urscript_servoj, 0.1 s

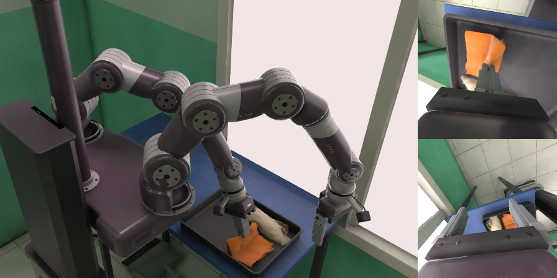R joints 42 32 34 79 -1 35 -122, 379 -476 170, -1 0 -100, -99 16 1, 93. L joints -57 48 45 59 44 15 16, 298 -250 57, 0 -34 -94, -1 94 -34, 4. Torso joints 805. Base. Camera -444 -794 1041, 60 56 -58, 69 -72 1
servoj([0.7277, 0.5557, 0.5949, 1.3785, -0.0116, 0.6129, -2.1251]) # right
rq_move(4) # right
servoj([-0.9925, 0.8395, 0.7861, 1.0297, 0.7714, 0.2622, 0.2747]) # left
rq_move(244) # left
set_torso([0.805])
set_base([0.000, 0.000, 0.0000])

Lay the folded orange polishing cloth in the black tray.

servoj([-0.9695, 0.7832, 0.9427, 0.9316, 0.9153, 0.2680, 0.1170]) # left
rq_move(255) # left
set_base([0.000, 0.000, -0.0003])
